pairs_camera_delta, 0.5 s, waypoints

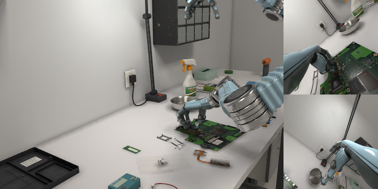R 249 -326 1196, 4 96 28, -79 -14 59, 108, tips 16 23 126, 25 155 127, 7 155 127, -11 156 122, -28 156 103. L 211 126 1179, 4 96 28, 70 17 -70, 19, tips 16 -73 126, 25 -107 127, 7 -109 127, -11 -105 123, -27 -108 106. Camera 491, -4 -96 -28

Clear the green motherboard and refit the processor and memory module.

R: position x=+0 y=+0 z=+0 | L: position x=-3 y=+6 z=+3 rotation rx=+1.0 ry=-1.0 rz=-1.0 grip=-15 thumb thumb_x=+0 thumb_y=-3 thumb_z=-1 index index_x=+0 index_y=+2 index_z=+0 middle middle_x=+0 middle_y=+2 middle_z=-1 ring ring_x=+0 ring_y=+0 ring_z=+0 little little_x=+0 little_y=-1 little_z=+0
